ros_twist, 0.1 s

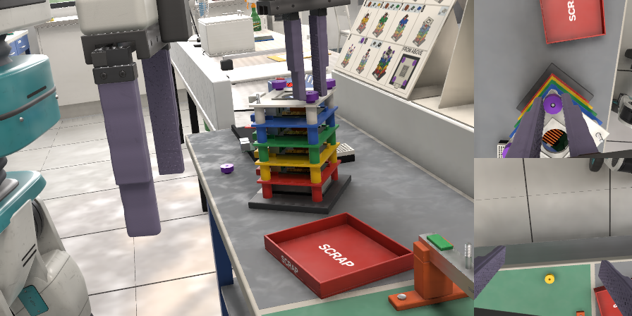R 403 -429 208, 0 0 -100, 0 100 0, 128. L 564 -21 194, 0 0 -100, -91 -42 0, 24. Base. Camera 510 -901 379, -7 95 -30, 99 4 -11

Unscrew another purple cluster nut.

right_twist: {linear: {x: 0.000, y: 0.000, z: 0.000}, angular: {x: 0.00, y: 0.00, z: 0.00}}
right_gripper: {position: 0.128}
left_twist: {linear: {x: 0.000, y: 0.000, z: 0.000}, angular: {x: 0.00, y: 0.00, z: -2.15}}
left_gripper: {position: 0.039}
cmd_vel: {linear: {x: 0.000, y: 0.000}, angular: {z: 0.00}}
